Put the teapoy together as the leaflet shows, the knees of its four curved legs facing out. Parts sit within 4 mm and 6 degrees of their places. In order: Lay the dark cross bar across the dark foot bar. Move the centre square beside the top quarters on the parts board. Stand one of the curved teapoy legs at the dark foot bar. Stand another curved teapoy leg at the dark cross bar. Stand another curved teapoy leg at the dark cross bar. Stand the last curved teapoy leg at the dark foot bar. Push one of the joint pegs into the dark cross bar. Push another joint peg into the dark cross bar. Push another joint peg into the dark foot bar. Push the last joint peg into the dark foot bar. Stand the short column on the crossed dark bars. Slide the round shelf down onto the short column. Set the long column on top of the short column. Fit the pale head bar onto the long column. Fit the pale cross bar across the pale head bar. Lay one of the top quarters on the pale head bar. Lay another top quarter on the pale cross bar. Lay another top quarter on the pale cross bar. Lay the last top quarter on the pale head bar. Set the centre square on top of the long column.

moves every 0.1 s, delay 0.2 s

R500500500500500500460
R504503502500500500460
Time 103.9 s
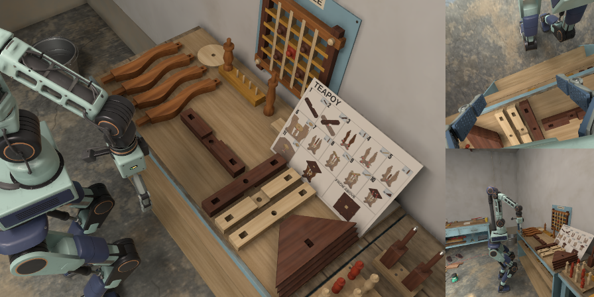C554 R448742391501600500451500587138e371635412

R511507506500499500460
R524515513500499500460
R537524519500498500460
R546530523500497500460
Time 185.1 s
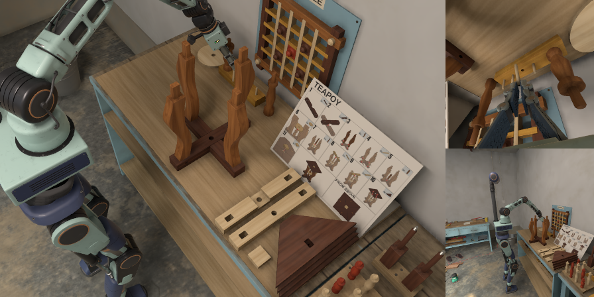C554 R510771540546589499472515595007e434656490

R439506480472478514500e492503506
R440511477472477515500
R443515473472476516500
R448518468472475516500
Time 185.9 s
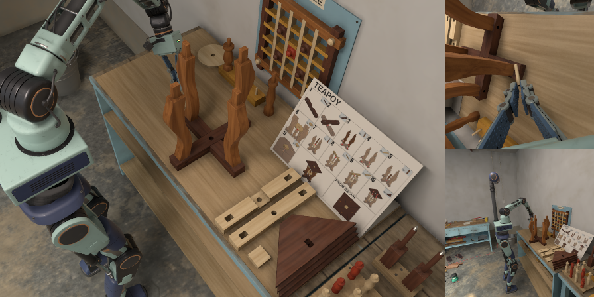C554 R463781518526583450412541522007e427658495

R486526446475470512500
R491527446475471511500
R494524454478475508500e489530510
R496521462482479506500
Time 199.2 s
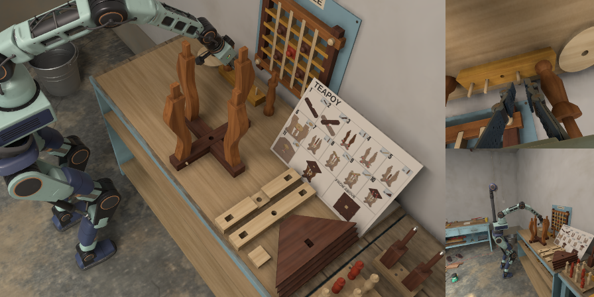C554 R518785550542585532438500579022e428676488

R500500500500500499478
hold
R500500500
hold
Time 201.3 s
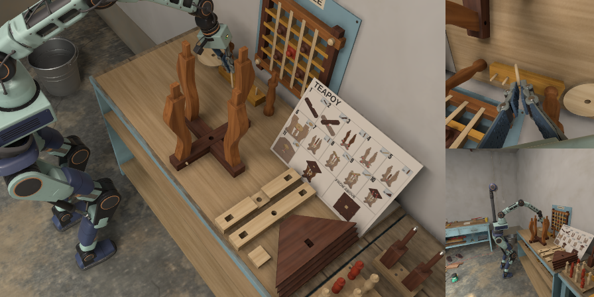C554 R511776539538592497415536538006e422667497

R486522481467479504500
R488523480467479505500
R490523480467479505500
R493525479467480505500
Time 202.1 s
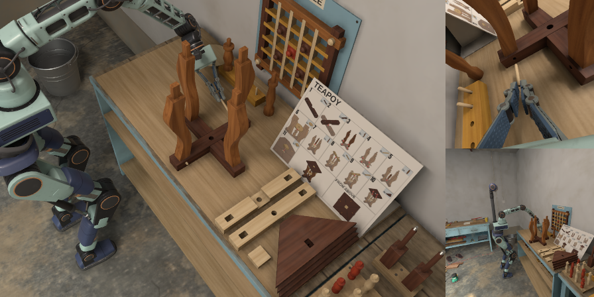C554 R502794522546567442413519454006e418689524

R500509493491494502500
R500503497496497501500
hold
hold
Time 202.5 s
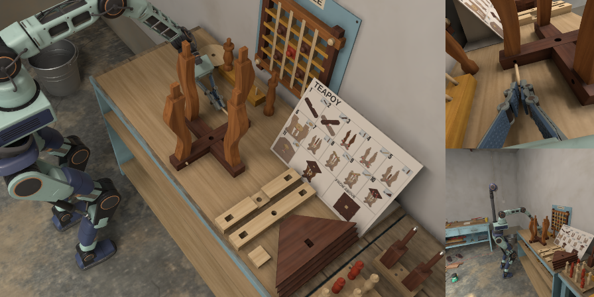C554 R502801517552553433421500438006e417700529

hold
R503500498502500499500
R505499495502499499500
R506499493
R506500493
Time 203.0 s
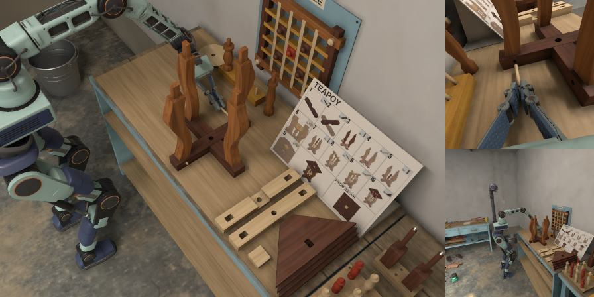C554 R502801517553553434421500438006e417700529

R508500491
R510500488
R511500487
R511500486
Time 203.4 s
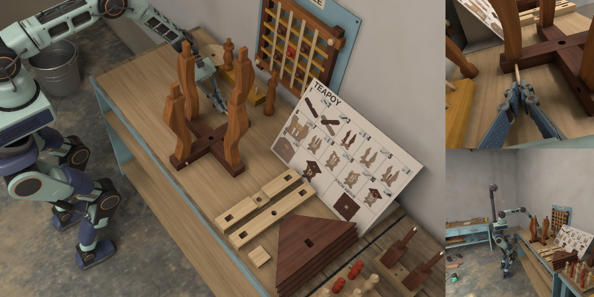C554 R505801514553553434422501437006e418699528

R511500486
R510501487
R508501490
R506500493
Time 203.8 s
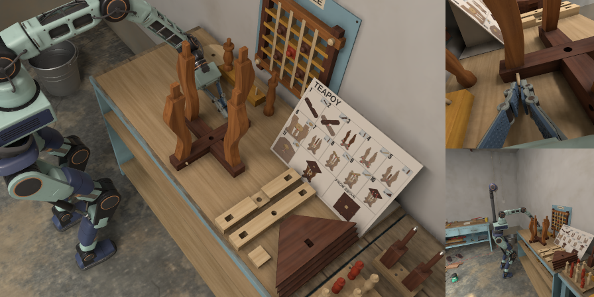C554 R509800508553553434422501438006e420700524

R504499496
hold
hold
hold
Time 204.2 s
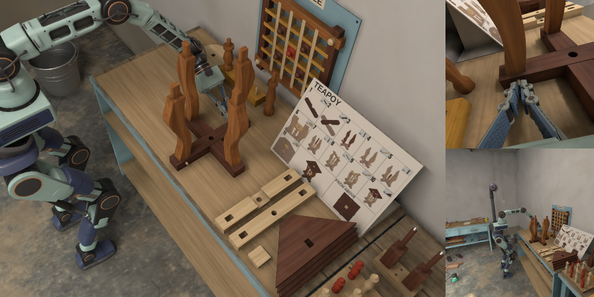C554 R512801504553554434422501437006e421700523

R500500500500500499511
hold
hold
hold
hold
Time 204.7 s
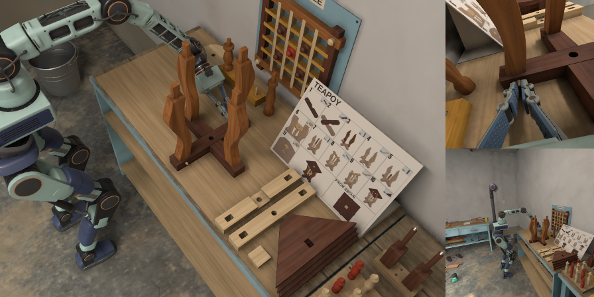C554 R512801504554553434422502437013e421701523

hold
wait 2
R498496502e501495497
R495492505501500500500
R493486510502501500500
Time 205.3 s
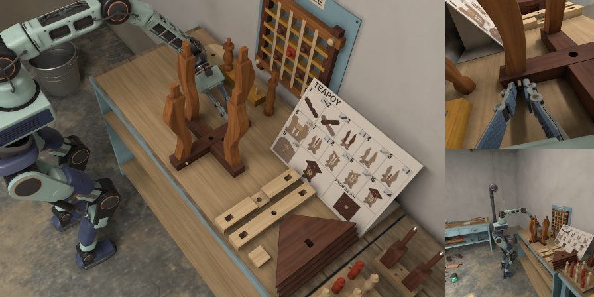C554 R512801504554553434422502437018e421701523

R492482514504503498505
R496482514510509493500
R502486512518515489500
R509490512525521485500
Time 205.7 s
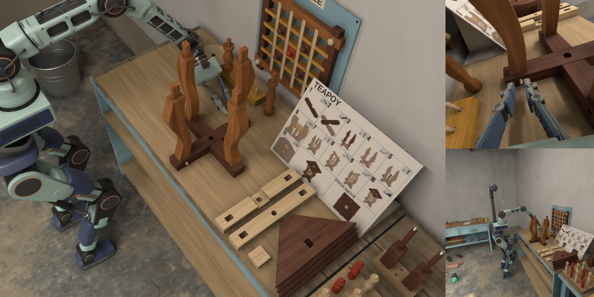C554 R509794509553555435420507440023e420694523

R512493513529524483500
R513494514531525483500
R512493515531526483500
R511493515531526484500
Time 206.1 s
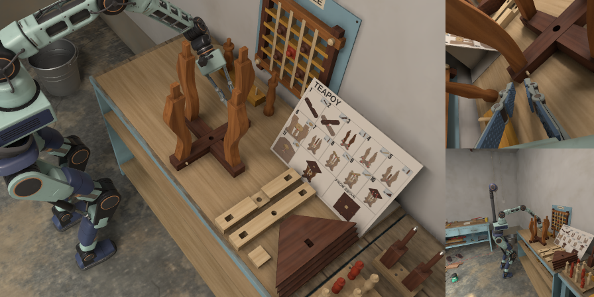C554 R513790514548567443413544478023e421690520

R512492516531527485500
R513489514531528485500
R513489513530529486500
R512487510530530487500
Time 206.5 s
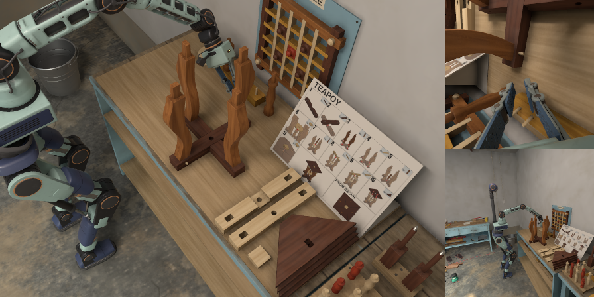C554 R518786521545579459429560537023e422685515

R513487510530530487500
R514488509530530488500
R514492509530529490500
R513494509528526491500
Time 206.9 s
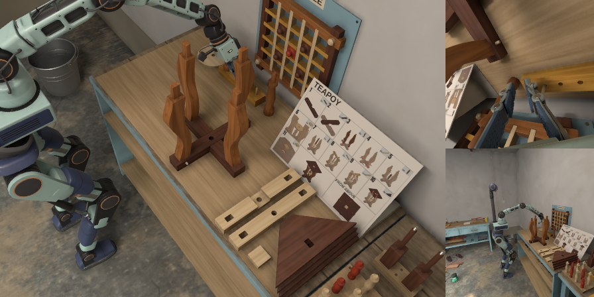C554 R524781526547585475469543585023e423679511

R511496508525522493500
R508498507518516495500
R506499504511510497500e502499494
R502500503
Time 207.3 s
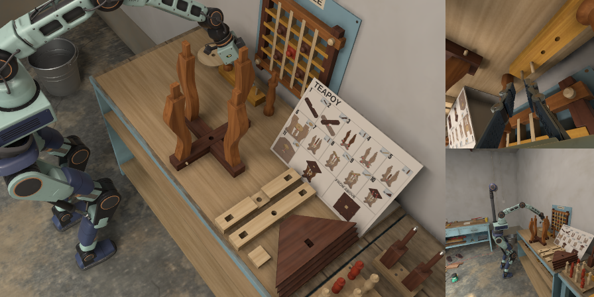C554 R529778529551585491507506600023e423676507

hold
hold
R500500500
hold
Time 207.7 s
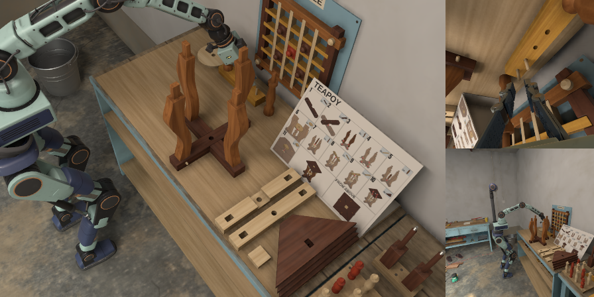C554 R530778530552585493513500599023e423676505

R503505499
R507510499500500499500
R509514499
R510515499
R508511498
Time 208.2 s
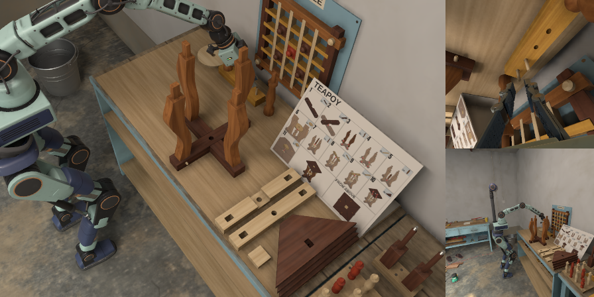C554 R532780530553585493513500599023e424679505

R505508499501500500500
R502504500
hold
hold
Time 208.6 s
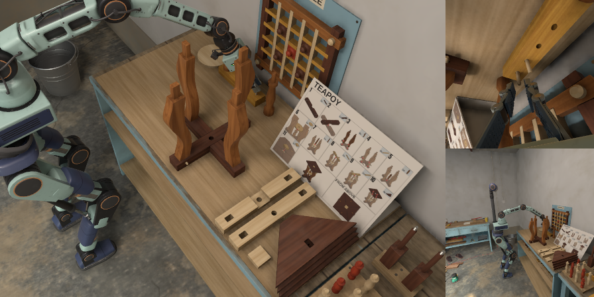C554 R535785529553585494513500599023e427685505

hold
R500500500500500500478
hold
hold
hold
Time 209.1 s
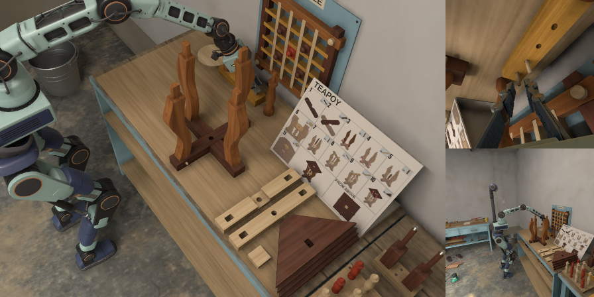C554 R535785529553585494513499599023e427685505

hold
hold
hold
hold
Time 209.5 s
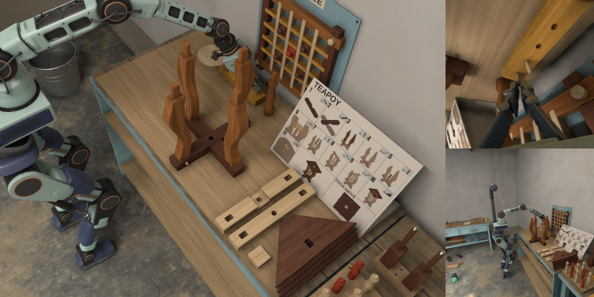C554 R535786529553585494513499599007e427685505

R500495500
R500489500
R500480500
R499473499
R494465496502503501500
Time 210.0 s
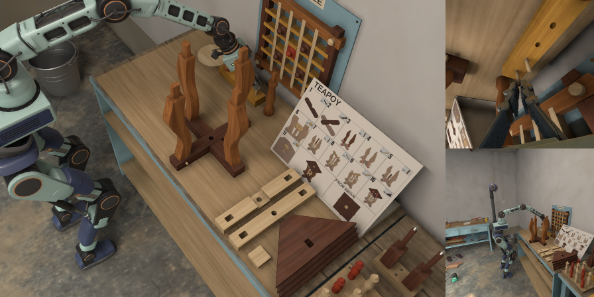C554 R535783529553584494513499599006e427684504

R486460492504506502500
R476454486506510503500
R469452482508513505500
R466449478510515507500
